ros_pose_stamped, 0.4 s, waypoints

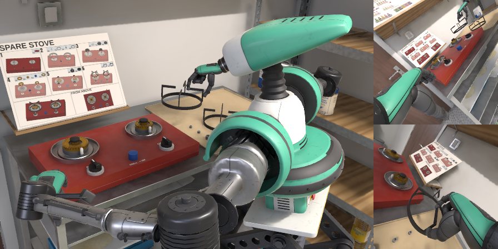R 459 -376 173, 29 9 -95, 91 29 30, 37, tips 15 12 125, 15 82 125, 6 45 63, -10 43 56, -22 41 51. L 479 382 121, 23 -32 -92, -52 76 -39, 90, tips 15 6 125, 21 -99 126, 4 -99 125, -12 -100 122, -28 -99 104. Base. Camera -115 938 729, 38 -81 -44, -89 -44 5
right_pose: {position: {x: 0.4591, y: -0.3764, z: 0.1730}, orientation: {x: 0.581, y: 0.800, z: 0.123, w: 0.089}}
right_gripper: {position: 0.0370}
right_thumb: {thumb_x: 0.0149, thumb_y: 0.0117, thumb_z: 0.1245}
right_index: {index_x: 0.0153, index_y: 0.0821, index_z: 0.1254}
right_middle: {middle_x: 0.0061, middle_y: 0.0453, middle_z: 0.0628}
right_ring: {ring_x: -0.0100, ring_y: 0.0431, ring_z: 0.0558}
right_little: {little_x: -0.0219, little_y: 0.0413, little_z: 0.0513}
left_pose: {position: {x: 0.4786, y: 0.3816, z: 0.1207}, orientation: {x: -0.292, y: 0.935, z: -0.190, w: 0.063}}
left_gripper: {position: 0.0899}
left_thumb: {thumb_x: 0.0154, thumb_y: 0.0057, thumb_z: 0.1248}
left_index: {index_x: 0.0210, index_y: -0.0995, index_z: 0.1257}
left_middle: {middle_x: 0.0041, middle_y: -0.0988, middle_z: 0.1252}
left_ring: {ring_x: -0.0124, ring_y: -0.0999, ring_z: 0.1216}
left_little: {little_x: -0.0280, little_y: -0.0993, little_z: 0.1044}
base: {forward: 0.0000, left: 0.0000, turn_left: 0.000}

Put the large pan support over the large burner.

right_pose: {position: {x: 0.4902, y: -0.2336, z: 0.1912}, orientation: {x: 0.569, y: 0.808, z: 0.129, w: 0.088}}
right_gripper: {position: 0.0213}
right_thumb: {thumb_x: 0.0160, thumb_y: 0.0319, thumb_z: 0.1222}
right_index: {index_x: 0.0161, index_y: 0.0635, index_z: 0.1232}
right_middle: {middle_x: 0.0061, middle_y: 0.0446, middle_z: 0.0626}
right_ring: {ring_x: -0.0103, ring_y: 0.0425, ring_z: 0.0559}
right_little: {little_x: -0.0215, little_y: 0.0413, little_z: 0.0514}
left_pose: {position: {x: 0.4786, y: 0.3819, z: 0.1203}, orientation: {x: -0.292, y: 0.935, z: -0.190, w: 0.063}}
left_thumb: {thumb_x: 0.0154, thumb_y: 0.0059, thumb_z: 0.1249}
left_index: {index_x: 0.0210, index_y: -0.0996, index_z: 0.1256}
left_middle: {middle_x: 0.0041, middle_y: -0.0990, middle_z: 0.1252}
left_ring: {ring_x: -0.0124, ring_y: -0.0997, ring_z: 0.1216}
left_little: {little_x: -0.0281, little_y: -0.0999, little_z: 0.1047}
